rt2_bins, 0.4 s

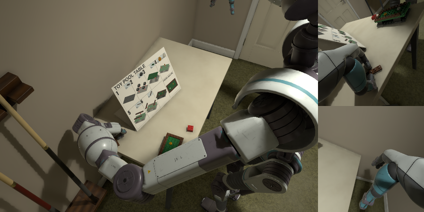R 604 -573 1112, 0 0 -100, 100 0 0, 119, tips 21 -14 152, 30 130 154, 6 130 155. L 634 372 741, 1 0 -100, 32 95 1, 10, tips 24 -37 133, 26 -80 135, 9 -55 92. Camera 47 690 1866, 39 -46 -80, -77 -64 0

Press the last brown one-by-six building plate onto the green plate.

0 128 128 128 128 128 128 0 128 128 128 128 128 128 128 128 128 128 128 127 128 128 128 233 128 128 128 128 128 128 128 128 128
